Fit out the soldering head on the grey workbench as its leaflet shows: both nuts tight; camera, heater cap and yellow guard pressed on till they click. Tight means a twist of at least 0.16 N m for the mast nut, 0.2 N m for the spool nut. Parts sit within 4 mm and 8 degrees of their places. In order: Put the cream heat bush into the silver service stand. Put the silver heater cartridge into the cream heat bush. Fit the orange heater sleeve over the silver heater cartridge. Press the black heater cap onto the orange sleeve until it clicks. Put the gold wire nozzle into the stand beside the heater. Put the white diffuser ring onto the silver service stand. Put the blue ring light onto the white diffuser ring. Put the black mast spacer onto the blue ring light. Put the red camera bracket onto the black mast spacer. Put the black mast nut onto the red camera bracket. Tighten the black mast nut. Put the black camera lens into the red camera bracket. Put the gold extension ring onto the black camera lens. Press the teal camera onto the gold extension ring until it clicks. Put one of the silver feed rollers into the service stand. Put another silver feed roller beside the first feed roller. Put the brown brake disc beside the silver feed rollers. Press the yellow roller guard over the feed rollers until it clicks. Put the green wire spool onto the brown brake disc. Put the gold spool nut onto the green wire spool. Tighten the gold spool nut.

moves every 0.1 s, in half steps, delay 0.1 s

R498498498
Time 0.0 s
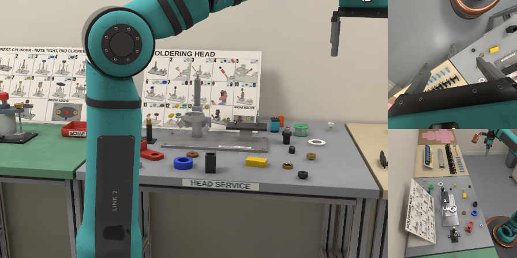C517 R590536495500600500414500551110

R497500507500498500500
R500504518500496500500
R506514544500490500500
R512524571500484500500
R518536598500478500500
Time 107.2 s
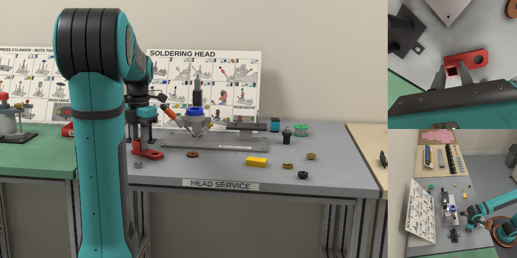C517 R460614578500600500577500436029

R529384520500536500500
R539370528500544500500
R549366536500546500500
R557366543500548500500
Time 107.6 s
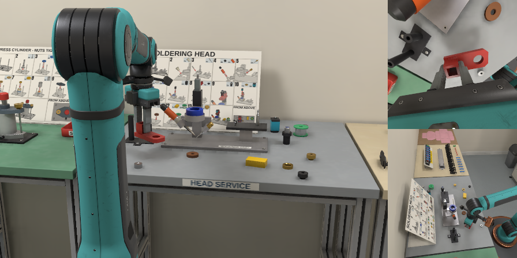C517 R464597581500600500563500423029

R562368546500548498500
R564370547500550498500
R567372551502550498500
R569374552502550498500
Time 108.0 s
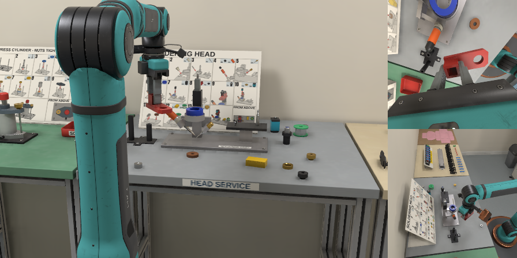C517 R474577588500600499541499409029

R572378557502548500500
R575384561500546500500
R583396567500546500500
R589414574500546498500
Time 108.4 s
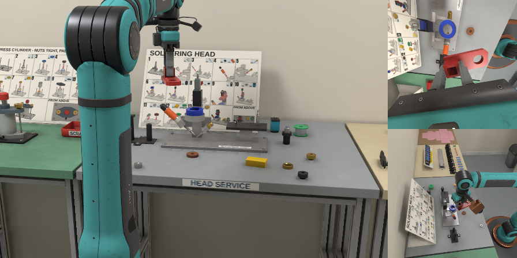C517 R485558598499600500517500401029

R591446578500544498500
R587478577502542498500
R569516562502532500500
R551540544502524500500
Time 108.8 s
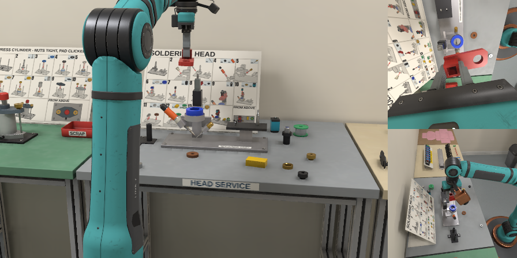C517 R497550608500600499496499400029

R528546524
R515540511
R505524503
hold
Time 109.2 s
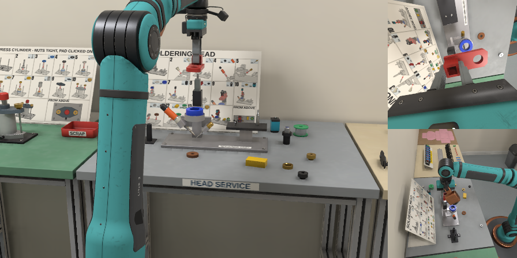C517 R503556614500600500485500401029

hold
hold
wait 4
R502502498498500498500
R502506498
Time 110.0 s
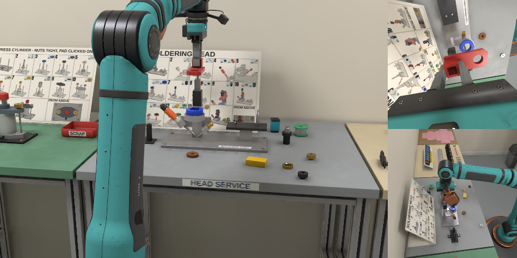C517 R503558614500600500485500401029

R502518498
R501528496500500498500
R501532496
R501532496
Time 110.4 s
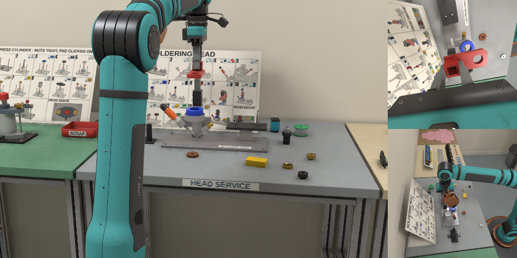C517 R503562614501600499485499401029

R500532498
R500538498
R500544498
R499544496
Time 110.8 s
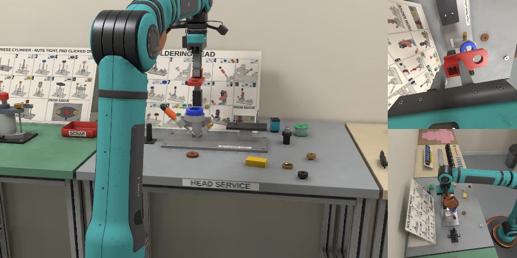C517 R503567614501600499485499401029

R501538496
R501526496
R502514498
hold
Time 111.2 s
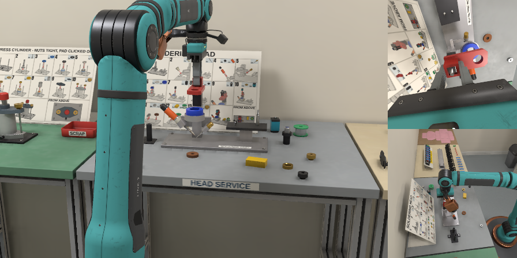C517 R503573614501600499485499401029

hold
R500500498500500500510
R500500498500500500507
hold
hold
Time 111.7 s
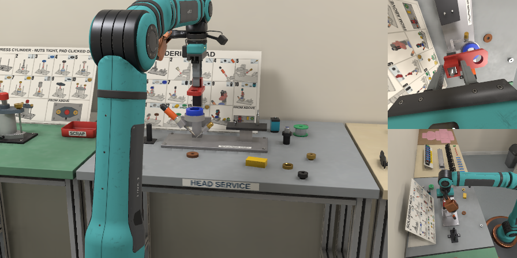C517 R503574614501600499485499401036

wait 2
R502484498
R502468498
R502440498
R503418495
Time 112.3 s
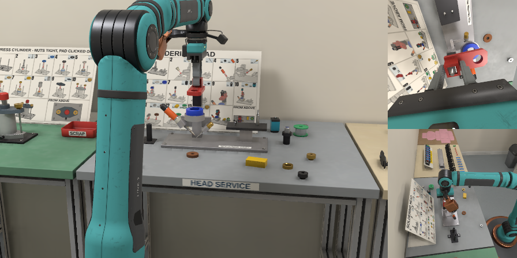C517 R503572614501600499485499401036

R513408483500498500500
R527412465500496500500
R549428436500494500500
R571448408500492500503
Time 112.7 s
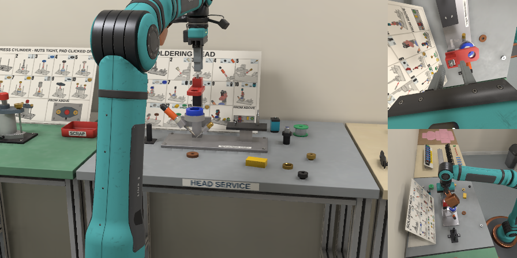C517 R506559612501600499486499401036

R586476390500490500500
R594502380500488500500
R596528382500488500500
R594546382498488500500
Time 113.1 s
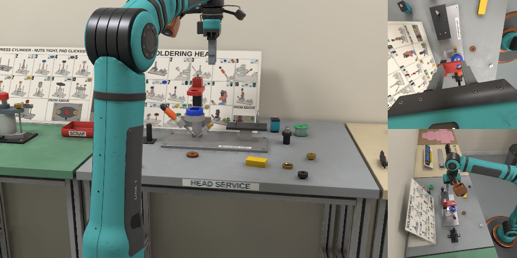C517 R516555598501600500491500400039

R592556383498490500500
R591562385500490500500
R591562385500488498500
R591562385500488498500
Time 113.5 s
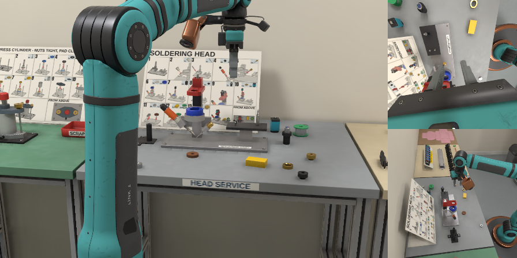C517 R533564579500600500498500400039

R591562385500488498500
R591562385500490500500
R591562385500490500500
R591564385498490498500
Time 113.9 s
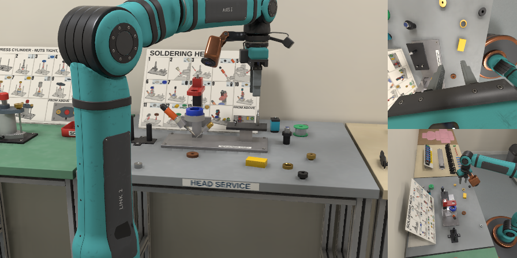C517 R545572563500600500503500400039

R589570388498488498500
R586576390498488498500
R583584395500488498500
R576590403500490498500
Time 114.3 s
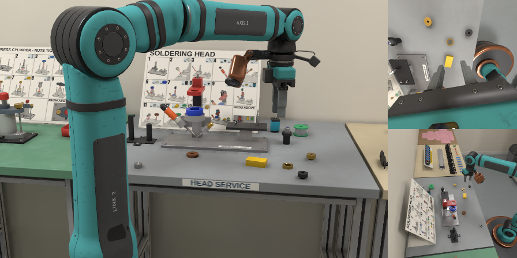C517 R559582546500600500510500400039

R565592416500490498500
R549588436
R532572458
R515554476
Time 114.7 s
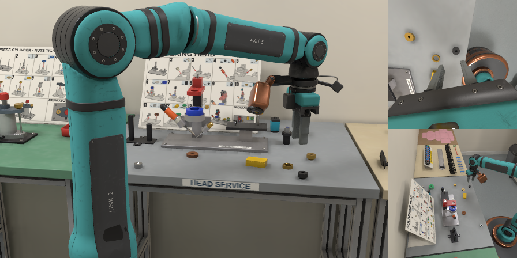C517 R570598532500600500515500401039

R506532488500498500500
hold
hold
hold
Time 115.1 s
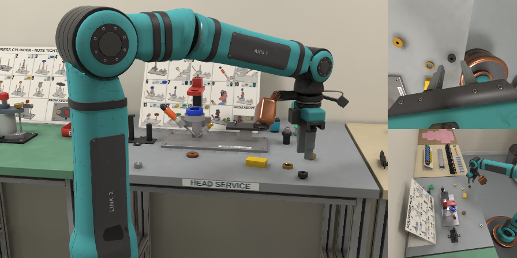C517 R572604530500600500516500401039

hold
hold
hold
R496498501
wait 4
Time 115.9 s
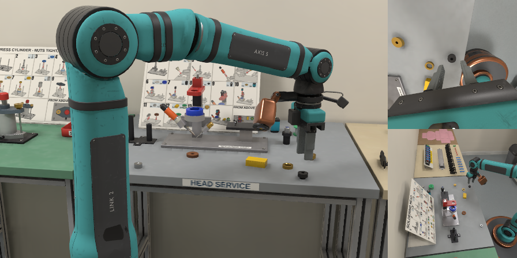C517 R572604530500600500516500401039

hold
R498506500
R498518500
R497540503
R497556503
R496562501
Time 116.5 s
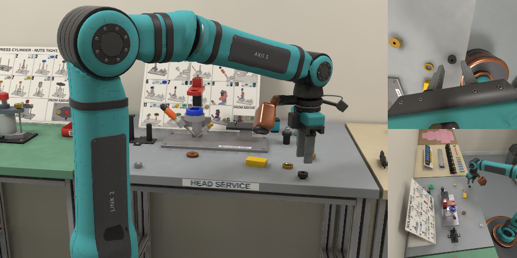C517 R572609530500600500516500401039

R498558500
R498544498
R498532498
hold
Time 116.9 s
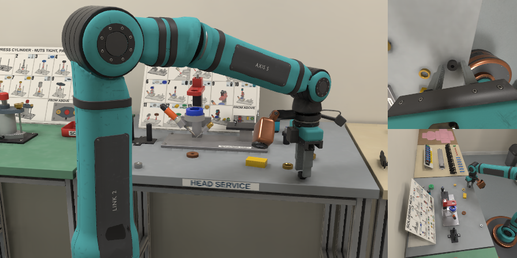C517 R572616530500600500516500401039

hold
hold
R498498500500500498460
hold
